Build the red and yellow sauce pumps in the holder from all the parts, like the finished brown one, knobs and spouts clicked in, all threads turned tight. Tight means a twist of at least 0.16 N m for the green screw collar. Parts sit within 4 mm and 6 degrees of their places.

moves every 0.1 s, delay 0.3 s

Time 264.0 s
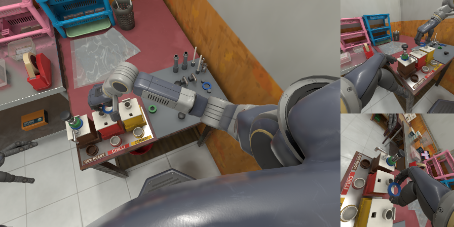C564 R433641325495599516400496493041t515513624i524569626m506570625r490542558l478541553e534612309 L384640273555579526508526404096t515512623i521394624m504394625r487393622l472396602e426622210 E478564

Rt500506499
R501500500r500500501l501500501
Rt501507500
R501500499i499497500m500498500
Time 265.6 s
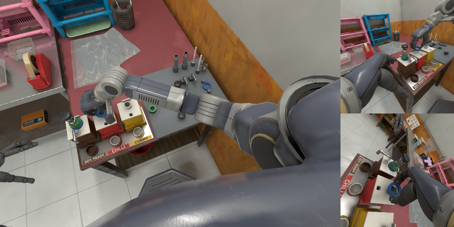C564 R428646324492598516401494487041t515513625i524569626m506570626r490542559l479541554e532612308 L384640273555579526508526404096t515512623i521394624m504394625r487393622l472396602e426622210 E478564

R502503499
R501504499
R501503500
R500502501
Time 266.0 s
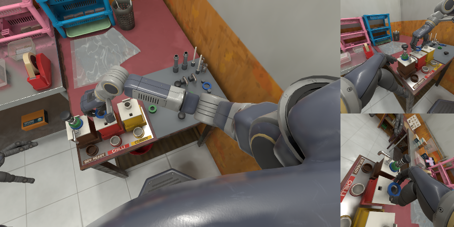C564 R429646324493599513401495487041t515513625i524569626m506570626r490542559l479541554e532612308 L384640273555579526508526404096t515512623i521394624m504394625r487393622l472396602e426622210 E478564

R500501503499500500500
R500502504496500498500
R500505503492500497500
R500507502490500496500
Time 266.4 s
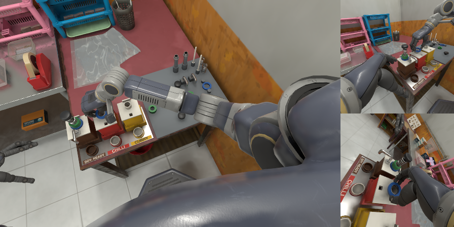C564 R428648324493599512401495487041t515513625i524569626m506570626r490542559l479541554e532611309 L384640273555579526508526404096t515512623i521394624m504394625r487393622l472396602e426622210 E478564

R500507502490500496500
R500507500494500498500
R502505499
R502503499
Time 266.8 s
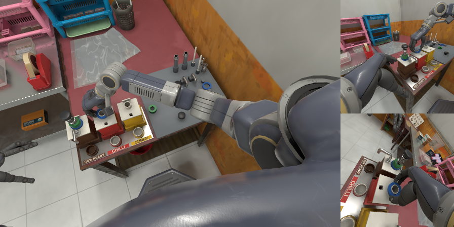C564 R428650325498600500401498487041t515513625i524569626m506570626r490542559l479541554e529609311 L384640273555579526508526404096t515512623i521394624m504394625r487393622l472396602e426622210 E478564

hold
R501500499
hold
hold
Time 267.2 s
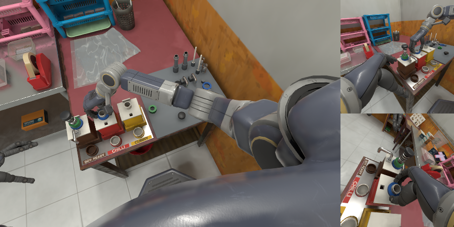C564 R428653325500600497401499487041t515513625i524569626m506570626r490542559l479541554e528609311 L384640273555579526508526404096t515512623i521394624m504394625r487393622l472396602e426622210 E478564

hold
Rt500503500i500498500m500498500
R502498500t499500500i500499500m500499500
Rt500498500i500502500m500502500
R501496500t500497500i500503500m500503500e500496505
R502488500t500496500i500505500m500505500
R504480500500501500500t500493500i500511500m500511500r500499502l500499501
R508477502500504500500t500487499i500519499m500518499r500500502l500498503
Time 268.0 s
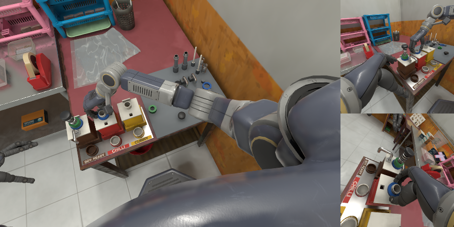C564 R428652325499600497401499487044t515511625i524571626m506571626r490542559l479541554e528608312 L384640273555579526508526404096t515512623i521394624m504394625r487393622l472396602e426622210 E478564

R514478506500507500500t500488500i500519499m500518499r500501503
R524484510500511500500t500494500r500501503l501498503
R531490513500515500500t501500500r500500502l501499502
R534496515500517500500t500502500i500501500r500500502
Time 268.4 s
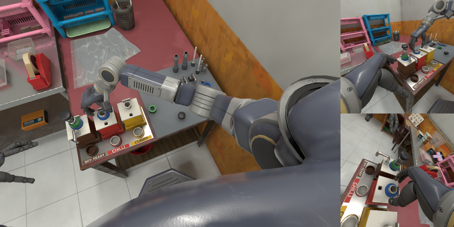C564 R429645326499600497401499490062t515505625i524582626m506582626r490541560l478540555e529607313 L384640273555579526508526404096t515512623i521394624m504394625r487393622l472396602e426622210 E478564

R535499516500518499500r500499501l500500501
R536500515500518499500r500499501l500500501
R536501515500518500500r500499501
R536502516501518500500r500499501l500501501
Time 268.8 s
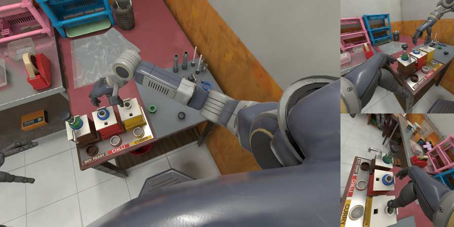C564 R441640331498600497401498511079t515499624i524594625m506594625r490542563l479538558e539612309 L384640273555579526508526404096t515512623i521394624m504394625r487393622l472396602e426622210 E478564

R536503516501518499500t500501500r500499501
R535504516500518499500r500499501e512508480
R535505516500518499500
R535507516500518499500r500500501
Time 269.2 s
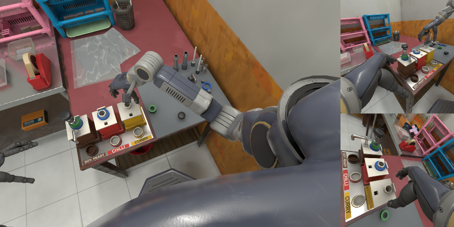C564 R457641339497600498408498539079t515499624i524594625m506594625r490541565l479538559e547619299 L384640273555579526508526404096t515512623i521394624m504394625r487393622l472396602e425622210 E478564

R536508516501518500500
R536508515501518500500
R535508515500518499500
R535509516500518499500
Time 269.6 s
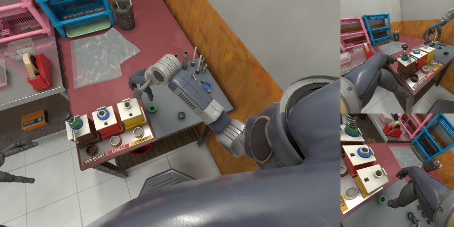C564 R472643346498600499423499563079t515500624i524594625m506594625r490540566l478539559e551623288 L384640273555579526508526404096t515512623i521394624m504394625r487393622l472396602e425622210 E478564

R535509516500518499500
R536508516500518499500
R536508516501518500500
R535509516501518500500
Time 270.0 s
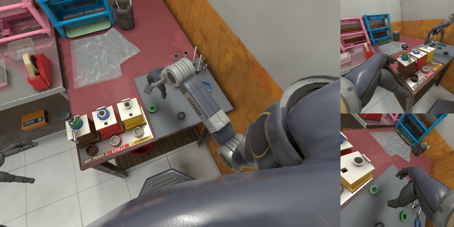C564 R490648355498600500446499584079t515500624i524594625m506594625r490540566l478539559e551626276 L384640273555579526508526404096t515512623i521394624m504394625r487393622l472396602e425622210 E478564

R535509515500518499500
R536508516500518499500
R536508516500518499500
R535509516500518499500
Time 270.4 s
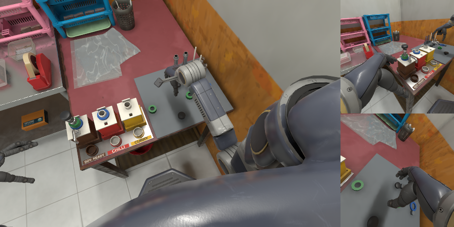C564 R504651361498600501469498595079t515500624i524594625m506594625r490540566l478539559e550626272 L384640273555579526508526404096t515512623i521394624m504394625r487393622l472396602e425622210 E478564

R535508516501518500500
R536508516501518500500e506499508
R536509516500518499500
R535511516500519499500
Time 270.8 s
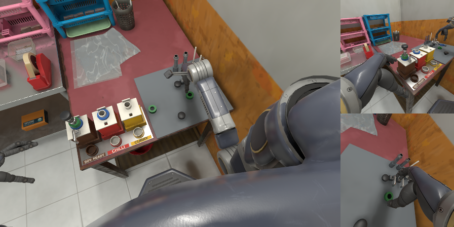C564 R519655369499600501496499600079t515500624i524594625m506594625r490540566l478539559e550626273 L384640273555579526508526404096t515512623i521394624m504394625r487393622l472396602e425622210 E478564

R534512516500518500500
R533514515500517500500
R530515512500515499500
R523512509500512499500
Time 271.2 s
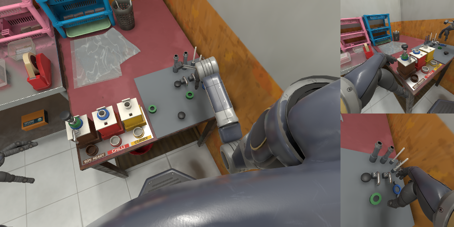C564 R535660376500600501525499597079t515500624i524594625m506594625r490540566l478539559e553625277 L384639273555579526508526404096t515512623i521394624m504394625r487393622l472396602e425622210 E478564

R516508507501508500500
R509504504501504500500
R504502500500502499500
R501500499
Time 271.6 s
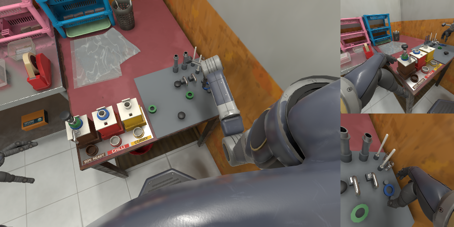C564 R548666383500600501548499588079t515500624i524594625m506594625r490540566l478539559e554624282 L384639273555579526508526404096t515512623i521394624m504394625r487393622l472396602e425622210 E478564

R500499499500500500500
hold
hold
hold
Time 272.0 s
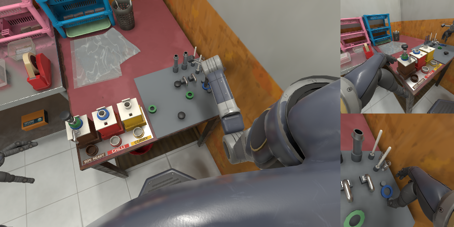C564 R550667383501600501550498587079t515500624i524594625m506594625r490540566l478539559e555624283 L384639273555579526508526404096t515512623i521394624m504394625r487393622l472396602e425622210 E478564

hold
R500500499
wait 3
R500513498
R500525497
R500519498
hold
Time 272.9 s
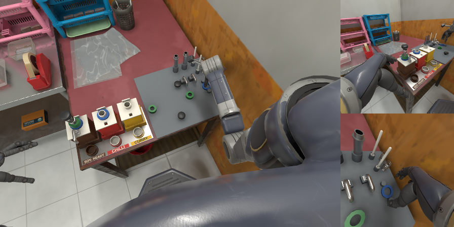C564 R550668384501600502550498587079t515500624i524594625m506594625r490540566l478539559e554624283 L384639273555579526508526404096t515512623i521394624m504394625r487393622l472396602e425622210 E478564

hold
R500500499
hold
hold
hold
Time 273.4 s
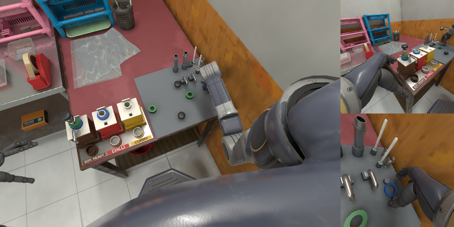C564 R550675383501600501550498587079t515500624i524594625m506594625r490540566l478539559e554624282 L384639273555579526508526404096t515512623i521394624m504394625r487393622l472396602e425622210 E478564

R501507499t500505500i500495500m500495500
R501514499
R501515499i500495500m500495500
R501512500t500504500i500495500m500495500
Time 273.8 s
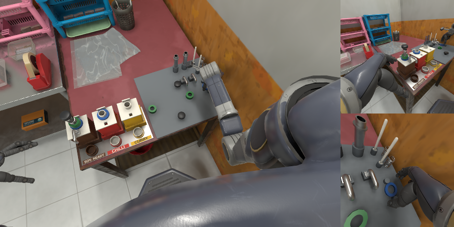C564 R549675383501600501550498587078t515500624i524594625m506594625r490540566l478539559e554624282 L384639273555579526508526404096t515512623i521394624m504394625r487393622l472396602e425622210 E478564

R501507500t500504500i500495500m500495500
R501503499t500504500i500495500m500495500
R501502499t500505500i500495500m500495500
Ri500495500m500495500
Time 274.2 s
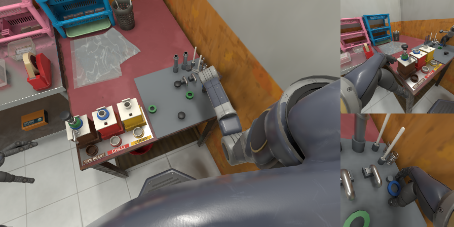C564 R550681383501600501550499587066t515506624i524587625m506587625r490540566l478539559e554624282 L384639273555579526508526404096t515512623i521394624m504394625r487393622l472396602e425622210 E478564

Rt500505500i500495500m500495500
Rt500505500i500495500m500495500
Rt500505500i500495500m501495500
Rt500506500i500495500m501495500
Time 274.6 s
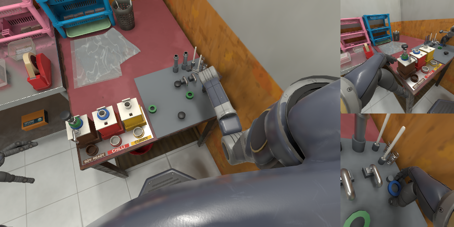C564 R550682383501600501550499587058t515507624i524581625m506581625r490540566l478539559e554624282 L384640273555579526508526404096t515512623i521394624m504394625r487393622l472396602e425622211 E478564

Ri500495500m500495500
Rt500506500i500495500m500495500
R501503499t500506500i500495500m500495500
R501504499i500495500m500495500
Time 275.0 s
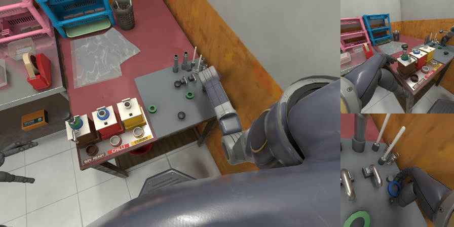C564 R550681383501600501550499587050t515509624i524575625m507576625r490540566l478539559e554624282 L384640273555579526508526404096t515512623i521394624m504394625r487393622l472396602e425622211 E478564

R502506499t501506500i500495500m500495500
R502508498t501507500i500495500m500495500
R501506498t501503500i500494500m500495500
R501504498t501505500i500498500m500499500
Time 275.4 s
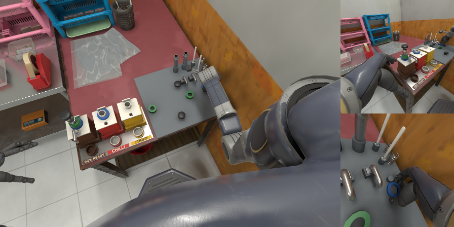C564 R550682384500600502550498587044t514510624i524570626m506570625r490540566l478539559e554624283 L384640274555579526508526404096t515512623i521394624m504394625r487393622l472396602e425622211 E478564

R501503498t501510500i499496499m500498499r500500498l501500498
R501501497r500500497
R501500497t501512500i499496499m500497499l501500497
R501498498t500511499i499495499m500496499r500500497
